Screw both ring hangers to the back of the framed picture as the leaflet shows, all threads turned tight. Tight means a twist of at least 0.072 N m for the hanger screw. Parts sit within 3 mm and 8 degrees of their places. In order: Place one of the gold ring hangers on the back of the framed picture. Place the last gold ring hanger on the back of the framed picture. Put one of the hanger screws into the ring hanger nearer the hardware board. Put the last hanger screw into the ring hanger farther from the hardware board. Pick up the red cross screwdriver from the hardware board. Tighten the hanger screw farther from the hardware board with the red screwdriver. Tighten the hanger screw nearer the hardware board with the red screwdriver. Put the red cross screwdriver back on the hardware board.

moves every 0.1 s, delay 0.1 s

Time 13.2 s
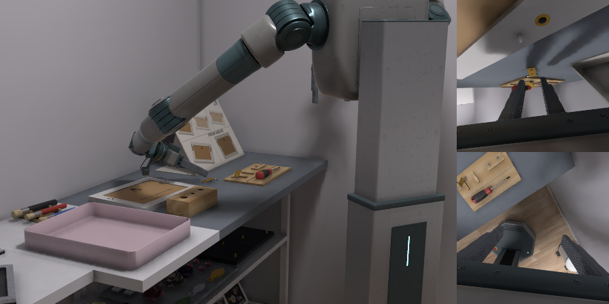C511 R589565814500600500591500542128e652440817 L473628792578548539455500589034e454559695

hold
hold
hold
L502498500
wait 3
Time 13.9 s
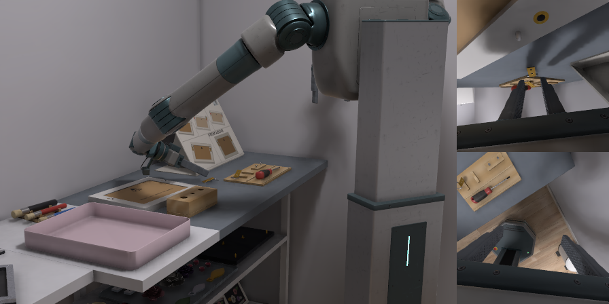C511 R589565814500600500591500541128e652440817 L474627792578548539455500590034e454559695

L503500500
L505502501
L508506502
L510508503500501500500
L511509504
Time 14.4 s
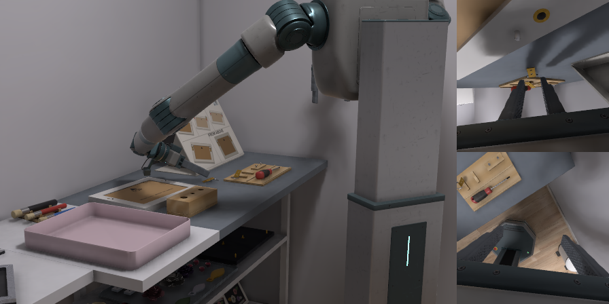C511 R589565814500600500591500541128e652440817 L475628793578548539455500590034e454560696

L511508504
L509507503
L508506502
L506504502
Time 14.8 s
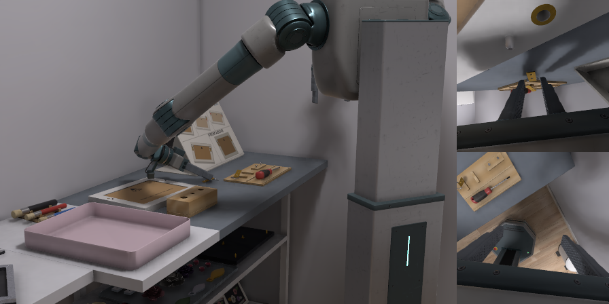C511 R589565814500600500591500541128e652440817 L478632794579548538456500590034e456561698

L505503501
hold
hold
hold
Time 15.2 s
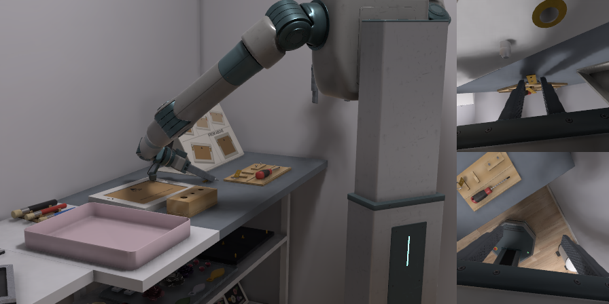C511 R589565814500600500591500542128e652440817 L479633795579548538456500590034e458562699

L501498499500500500466
hold
hold
hold
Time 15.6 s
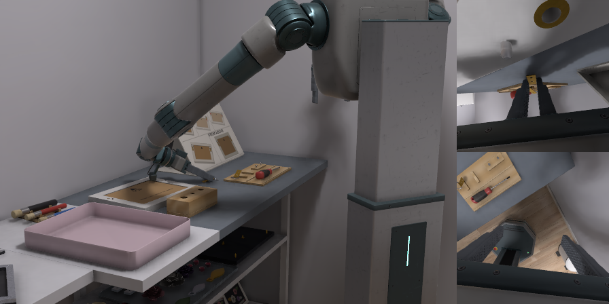C511 R589565814500600500591500541128e652440817 L479633795579548538456500590017e457562699

L501499500
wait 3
L501496499
L501493499
L501487499500500501500
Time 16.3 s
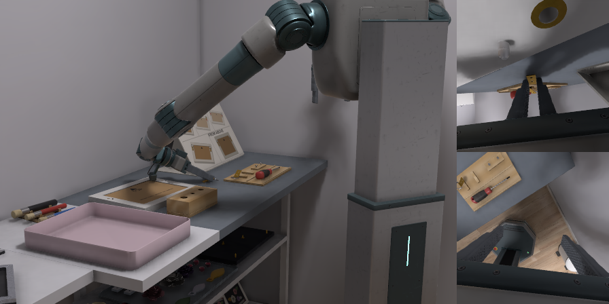C511 R589565814500600500591500541128e652440817 L479633795579548538456500590017e457562699

L501483499500501503500
L500482497498502507500
L500483496496504512500
L499487494493506518500
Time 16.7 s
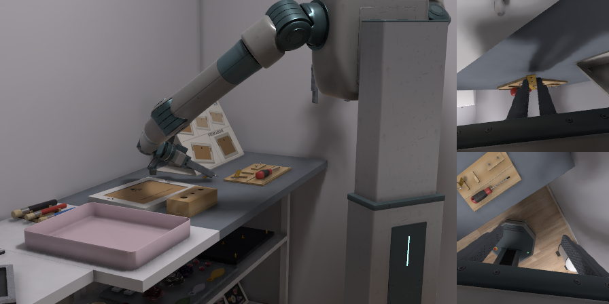C511 R589565814500600500591500541128e652440817 L479628795577553536457499590017e453558695

L498491493491509524500
L496495492490510529500
L495497492489511531500
L493498492490510532500
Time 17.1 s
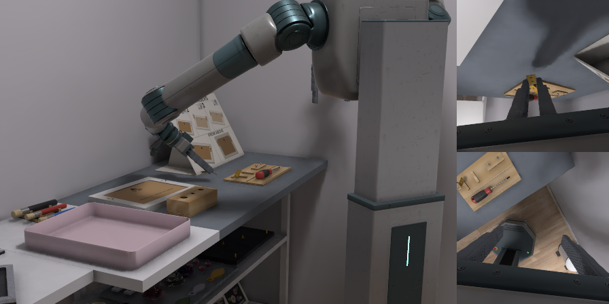C511 R589565814500600500591500541128e652440817 L478626792562575523467499594017e447548697

L493497492491510533500
L492498492492510534500
L492498493493511534500
L492498494494511534500
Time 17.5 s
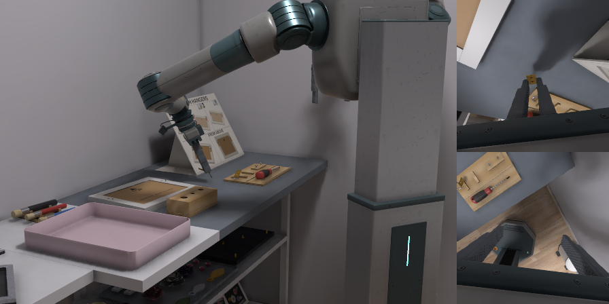C511 R589565814500600500591500541128e652440817 L476626790530595507479499598017e444540703

L491498495495511534500
L491499495497510534500
L491500496498510534500
L491500496499510535500
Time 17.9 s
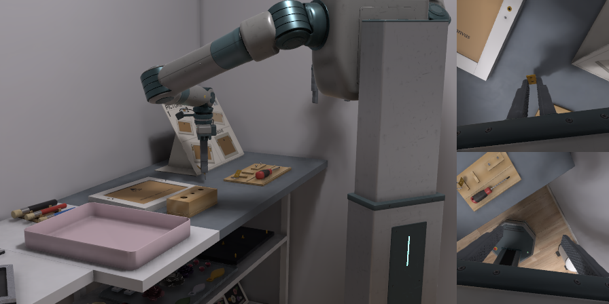C511 R589565814500600500591500542128e652440817 L473626788496600501491499600017e446538710

L492500497500511535500
L492500497501511535500
L493501497502511534500e522509530
L494501498503510534500e523504535
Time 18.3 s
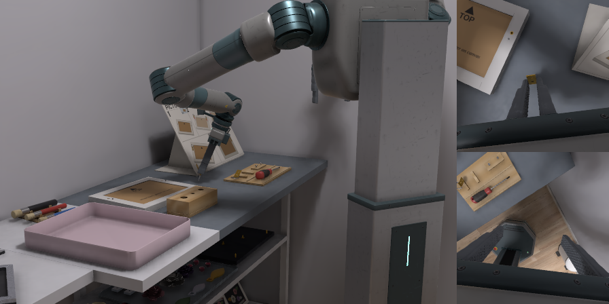C511 R589565814500600500591500542128e652440817 L469626787453588503505499600017e453541721

L495501499504510533500e526499541
L495503499504509529500e526499539
L496504500504508524500e526501534
L498506499503505516500e522502526
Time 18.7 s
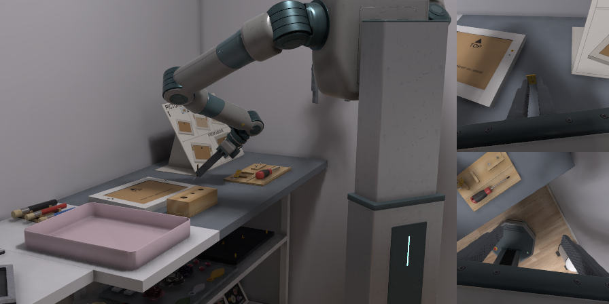C511 R589565814500600500591500541128e652440817 L468627787427567513516499599017e459541731

L499507499502503510500e517502518
L499507498e511500512
L499505498e507499509
L500503499
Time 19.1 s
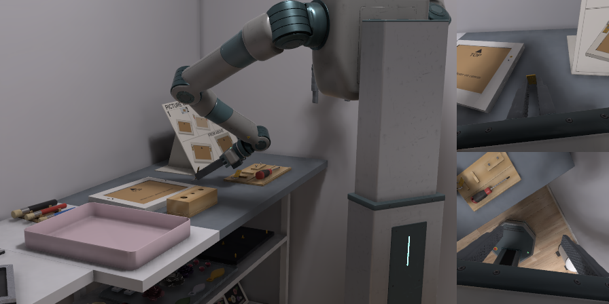C511 R590565814500600500591500541128e652440817 L467630787418555518521499598017e465542739

hold
hold
hold
hold
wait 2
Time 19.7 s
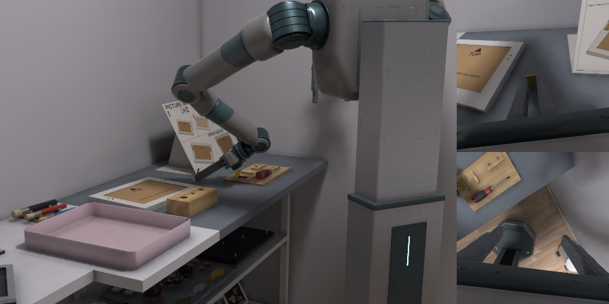C511 R589565814500600500591500541128e652440817 L467631787418555518521499598017e465541739

L500500499
hold
hold
L500499499
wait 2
L500499499500500501527
hold
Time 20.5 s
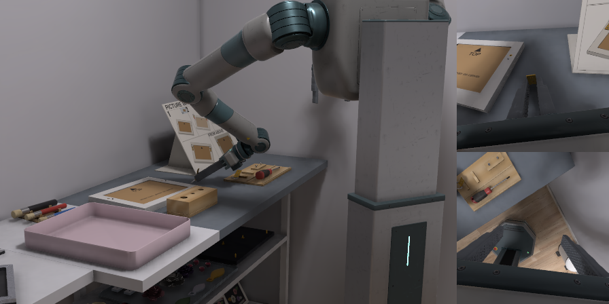C511 R589565814500600500591500541128e652440817 L467631787418555518521499598017e465541739

hold
hold
hold
hold
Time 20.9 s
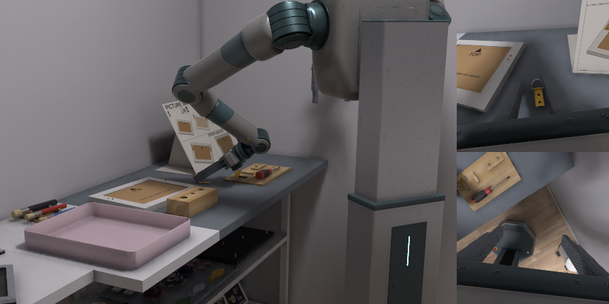C511 R589565814500600500591500541128e652440817 L467631787418554518521500598044e465542740

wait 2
L501498499
L501497499e501494505
L500495499e501490508
L500493500500500499500e500487509
